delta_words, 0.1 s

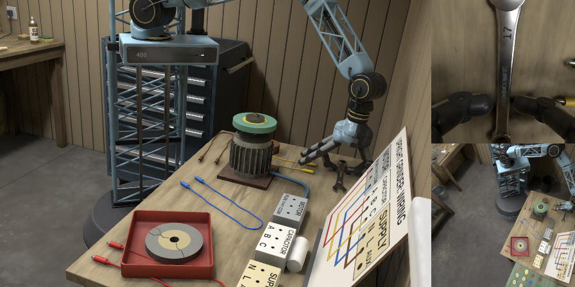R 431 569 1136, -8 100 2, -94 -8 33, 24, tips 0 -25 158, 30 123 159, 0 23 160, -30 125 157. Base. Camera 575, 3 40 91, 100 -7 0

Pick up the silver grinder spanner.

R away 1 tipaway 0 close 2t500501500i500503498m500498500r500500500 B500500500
